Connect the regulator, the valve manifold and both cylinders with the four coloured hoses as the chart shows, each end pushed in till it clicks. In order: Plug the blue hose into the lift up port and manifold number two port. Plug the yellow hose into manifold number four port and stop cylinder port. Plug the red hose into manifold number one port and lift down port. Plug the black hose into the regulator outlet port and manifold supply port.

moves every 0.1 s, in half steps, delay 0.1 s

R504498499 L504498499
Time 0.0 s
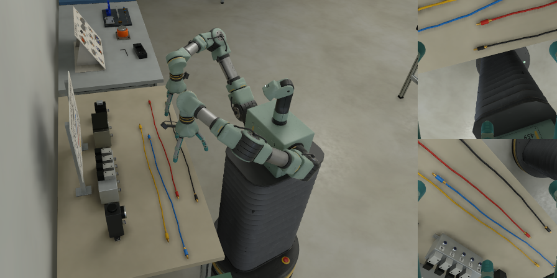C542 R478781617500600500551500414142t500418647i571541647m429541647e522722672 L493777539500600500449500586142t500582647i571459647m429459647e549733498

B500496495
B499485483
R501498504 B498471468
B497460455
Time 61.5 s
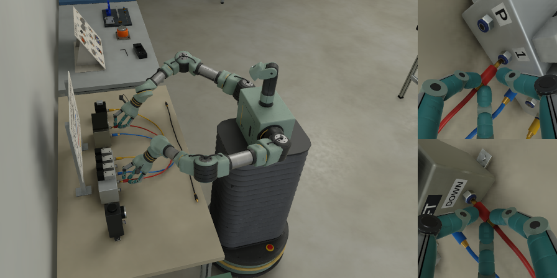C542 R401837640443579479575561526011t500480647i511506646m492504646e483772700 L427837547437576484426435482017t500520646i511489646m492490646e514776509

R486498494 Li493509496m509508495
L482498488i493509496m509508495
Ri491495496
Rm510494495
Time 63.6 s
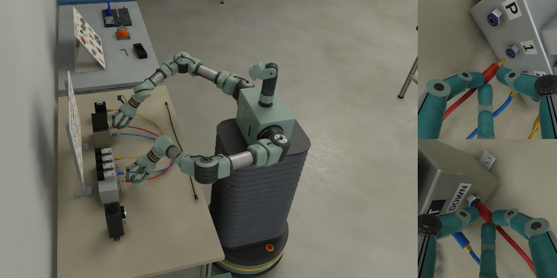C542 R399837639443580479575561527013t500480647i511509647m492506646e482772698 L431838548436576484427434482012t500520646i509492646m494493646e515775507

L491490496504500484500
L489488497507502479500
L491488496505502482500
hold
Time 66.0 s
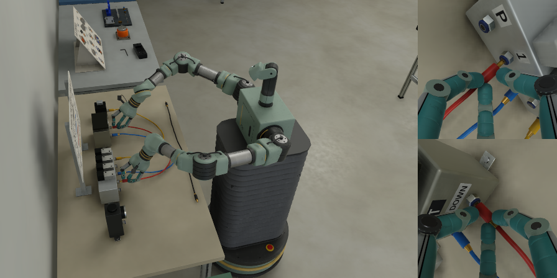C542 R399837639443580479575561527013t500480647i511509647m492506646e482772699 L427836547446583487419445480012t500520646i509492646m493493646e513774511

L486492494
L485494492i490505495m512506493
L486496494
hold
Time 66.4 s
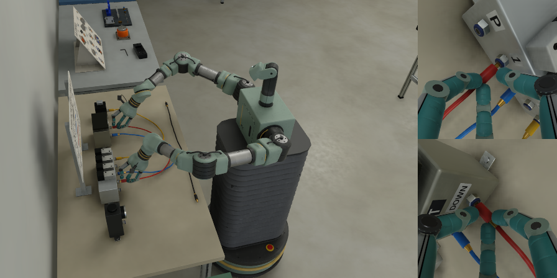C542 R399837639443580479575561527013t500480647i511508647m492506646e482772698 L425835546447584487419445480015t500520646i509490647m494490647e513774512

L493498496501500502500
hold
hold
hold
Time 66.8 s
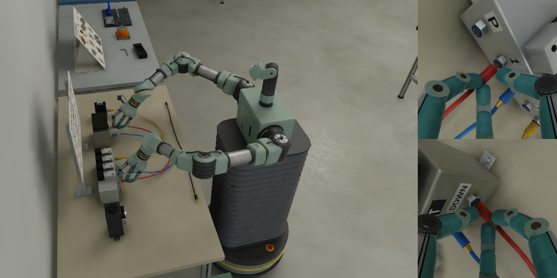C542 R399837639443579479575561527013t500480647i511508647m492506646e482772698 L425835546447584487419445480015t500520646i509489647m493490647e512775512

L496498495i509500500m488498500
L499498496i510499500m486498499
L501498498i512499500m485498499
L508500500499500502500i507500500m493499500
L515500500496498509500i501501500m499501501e503494495
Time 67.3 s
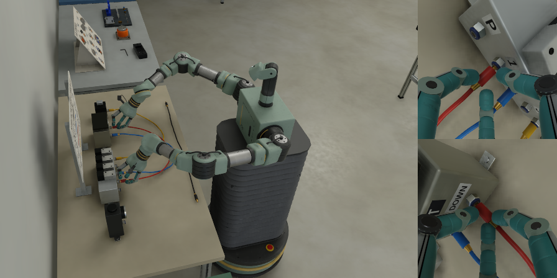C542 R399837639443580479575560527013t500480647i511509647m492506646e482772698 L424835546446583487419445480025t500520646i517489646m482489646e512775512

L517500501496496514500m502501501
L515502502495496518500i498501500
L513506503495494518500
L508510500m501500500
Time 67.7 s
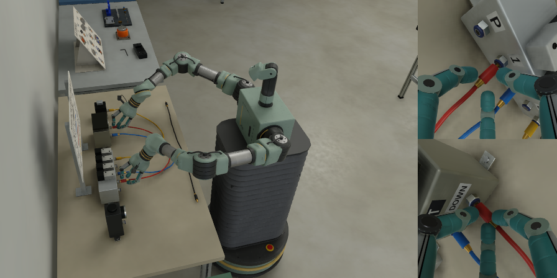C542 R399837639443580479575561527013t500480647i511508647m492506646e482772699 L426835546442580485423440480026t500520646i518490646m481490647e513773510

L504514499
L502512499
L502510499
hold
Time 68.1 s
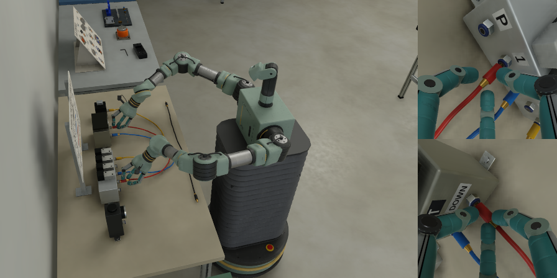C542 R399837639443580479575561527013t500480647i511508647m492506646e482772699 L427837546438576482427435480025t500520646i518490646m482490647e514775510

hold
hold
hold
Li487507496m514508495
Li486508495m515508494
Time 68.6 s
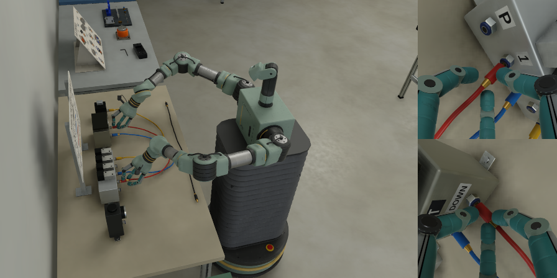C542 R399837639443580479575561527013t500480647i511508647m492506646e482772699 L427838546438576482427435480025t500520646i518490646m482490647e514775510

Li486508495m514508494
Li486508493m514508493
Li485507492m515507492
Lt500499500
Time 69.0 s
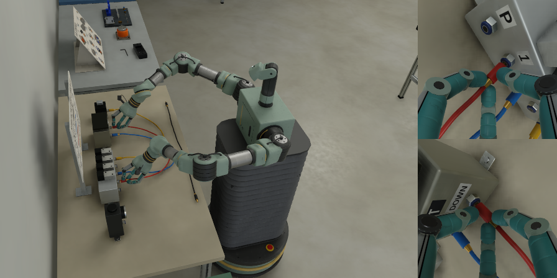C542 R399837639443580479575561527013t500480647i511508647m492506646e482772699 L427838546438576482427435479011t500521647i509497644m491497644e514775510

Li486504493m515505492
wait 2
R488494495 L488496493
R481494493 L478496489
R476492490 L471494485
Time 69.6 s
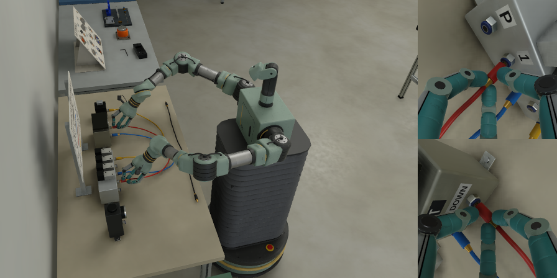C542 R399837639443580479575561527013t500480647i511509647m492506646e482772698 L427838546438576482426435479011t500521647i509497644m491497644e514775510

R470492490 L464494481
R468494488i491492495m510491494 L457494481
R466494489m510490494 L455496479
R470496490 L462498484
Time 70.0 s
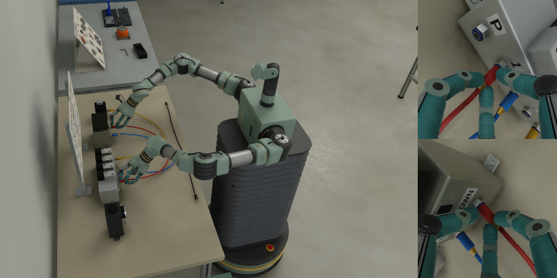C542 R397836638444580480576560526017t500480647i511512648m492510647e481772696 L424837545439577483426436479014t500520647i510492645m491492645e513776512

R470494490 L464496481
L466500483
R474498491 L470502483
R486504496 L482506488
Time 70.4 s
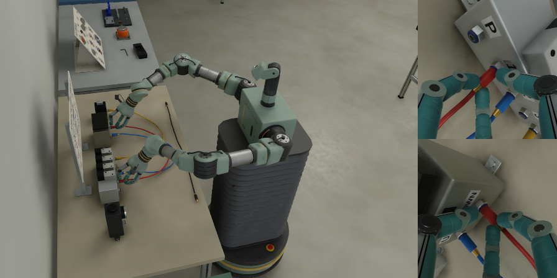C542 R396835638444580480576560526020t500480647i511516648m492513647e480773694 L423836545439577483425437479019t500520647i510487646m491487645e512777513

R500508500 L496508493
R511512503 L508510498
R518512505 L515510500
R516508504 L513506501
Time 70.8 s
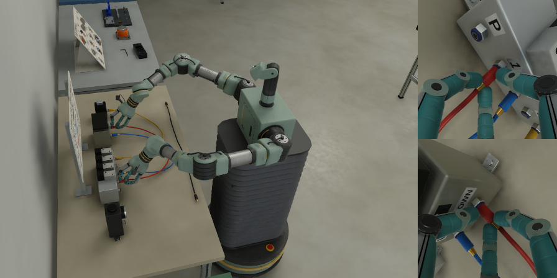C542 R398837639443580479575560527013t500480647i511508647m492506646e481773697 L424838545438577483426436479013t500520647i510493645m491494645e513776511

hold
Ri491497496m510497495 Li485505493m515505492
Ri490499496m509499496 Li485504493
Li485503493
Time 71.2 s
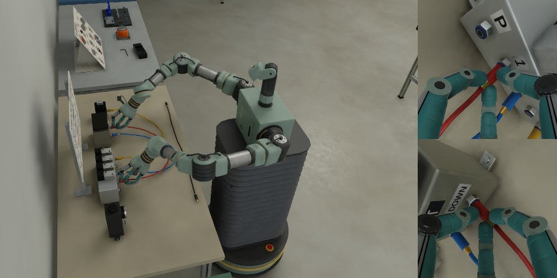C542 R398838639443579479575561527011t500480647i511505647m492502646e482773699 L425838546438576482427435479012t500521647i510496645m491497644e513776510

hold
Ri507506500m489510501 Li509492502m490491503
R504496501i508507500m487511501 Li510491502m489490503
R506494500i509508500m486512501 L504496499i511490502m488489503
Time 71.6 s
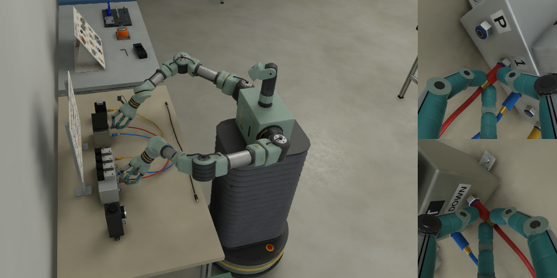C542 R399838639442579479574561527014t500480647i513506646m490505646e482773699 L425838546438576482427435479015t500521647i512494645m489495645e513776510

R506490500i504503501m493505501 L506494500i506496501m494496501
R513480501i501500500m500499500 L513480501i500501500m500501500
R519462503i499498500e505476503 L519462503
R530448510500504500500 L533448505500496500500
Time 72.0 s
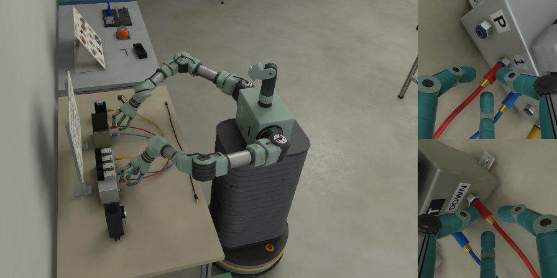C542 R399836639442579479575561527027t500480647i519511647m480512647e483772700 L425837546438576482427435479028t500520647i519488647m481488647e513775510

R543440519500514500500i499499500m502499500 L546442508500488500500m502501500
R552448531500524500500 L558450507500476500500
R559462540500536500500 L566462506500464500500
R560478543501542502500 L569476503500458500500
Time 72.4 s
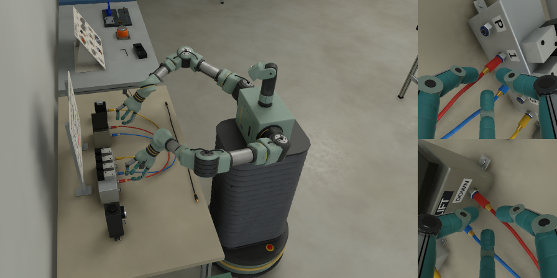C542 R406828643441579484576561520024t500480647i518510647m483510647e486766704 L432829547439576477429435474025t500520647i518490647m483490647e515768509

R559488546501546502500 L569488503500454500500
R557494546502548501500 L569494501500452500500
R557498546502550501500 L566498500500450500500
R557498546502550501500 L567498502500450500500
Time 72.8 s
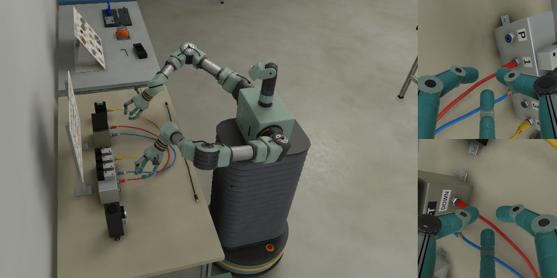C542 R415826651438579499579562501024t500480647i518510647m483510647e490763708 L443827547446576463438435457024t500520647i518490647m483490647e515762513

R555500547501550502500e503484497 L566498500500450500500
R555498547500548500500e502482493 L566498500500452500500
R555500547500548500500 L566500500500452500500
R555498547502548499500 L566500500499452498500
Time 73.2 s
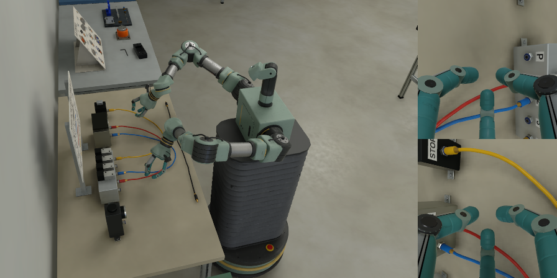C542 R423827659440578516575562480024t500480647i518510647m483510647e491760709 L454827546458576450452435441024t500520647i518490647m483490647e513759518

R555500547502548501500 L566500500499450498500
R555500547502548501500 L566498500500450500500
R557500546502548501500 L566500500500450500500
R555500547501550502500 L568500499500452500500
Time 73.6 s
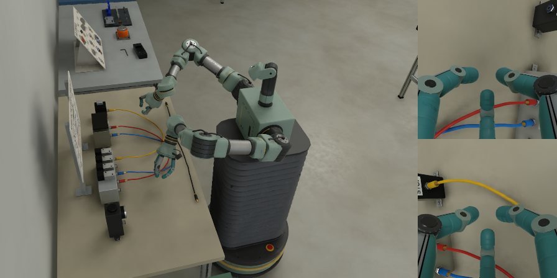C542 R432827667446578532567563461024t500480647i518510647m483510647e492758709 L465827546473576441469435430024t500520647i518490647m483490647e512757522

R557502548500550500500 L568502499500452500500
R558506550500550500500 L570504499500452500500
R561508554502548499500 L572508498501450498500
R561510555502548501500 L574512498502450499500
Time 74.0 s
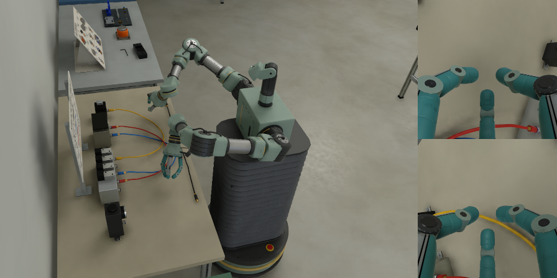C542 R441828676456578546554563444024t500480647i518510647m483510647e493757709 L476828546490576436489435425024t500520647i518490647m483490647e511757524

R562514557502548501500 L578514497502452499500
R565518561501548502500 L582518496500452500500
R570522564501550502500e513512523 L586522497499452498500e500524485
R567524562500546500500 L582526498499454498500e500524484
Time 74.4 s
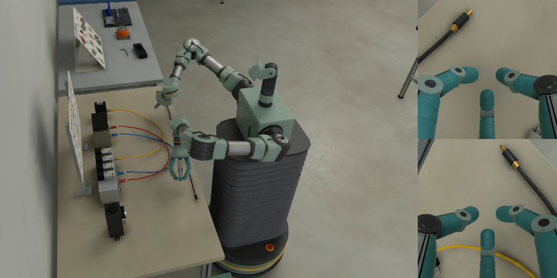C542 R452831685469577556537564432024t500480647i518510647m483510647e494758712 L489831545507577436510436424024t500520647i518490647m483490647e511760523

R561524554502540499500 L574524498500460500500
R544518539502528499500 L555518497500472500500
R527510523 L534510497500484500500
hold
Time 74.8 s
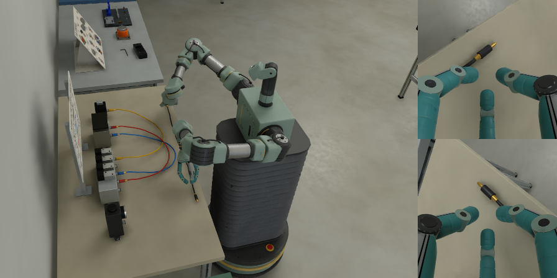C542 R461835694481577562522564427024t500480647i518510647m483510647e497760716 L500835545520577439525436428024t500520647i518490647m483490647e511764519

R507498502
hold
hold
R498504509502502501500 L507506490498502499500
R494514522507502502500 L514516477493506498500
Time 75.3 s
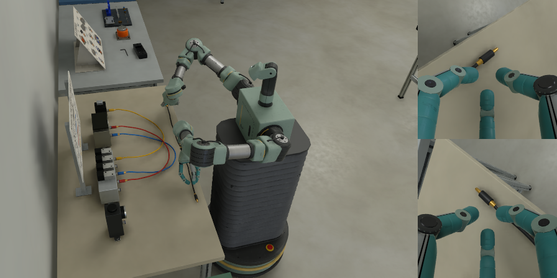C542 R462835695482576562521564426024t500480647i518510647m483510647e497761717 L501835545522576439526436428024t500520647i518490647m483490647e511765519

R489526534511502503500 L522528467488510495500
R486534539514500504500 L523538462486510496500
R490536532512500505500 L520540467489508497500
R495536520 L514538477493506498500
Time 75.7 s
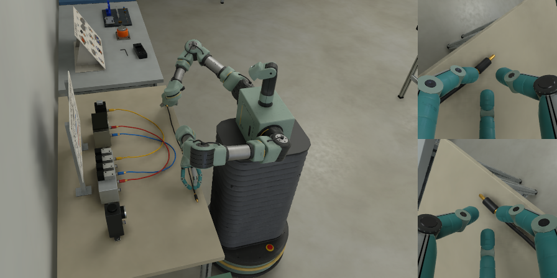C542 R460840700482573566519569430024t500480647i518510647m483510647e497763717 L503840540520572434521431431024t500520647i518490647m483490647e511767518

R499534511 L509536487
R501534504 L506534492
R501528502 L503530495
R502522499 L503524497
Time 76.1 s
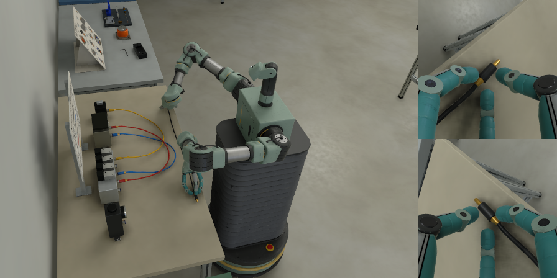C542 R459846702481571568518571432024t500480647i518510647m483510647e495767717 L505846538520571432519429432024t500520647i518490647m483490647e510771518

R502512499
Lm499498500
Ri500503501 Li500496501m499496501
Ri500504501m499503501 Lm499495501
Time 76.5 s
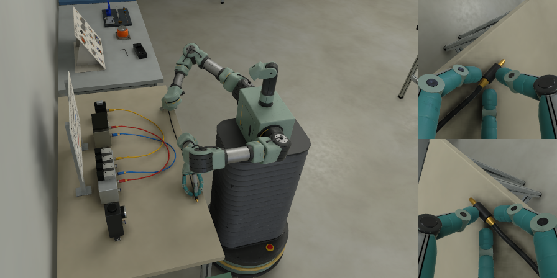C542 R459848702481571568518571432022t500480647i517507646m483507646e494768716 L505848538519571432519429432021t500520647i517494645m483494645e510773518

Ri500505501m499504501 Li501494502m499494502
Rm499505502 Lm499493502
Ri500506502 Li485505495m516505495
Ri500507502m499506502
Ri500508502m498506502 Lm513505495
Rm498507502 L502500499i492501497m507500498
Ri500509502 Li490500497m508499498
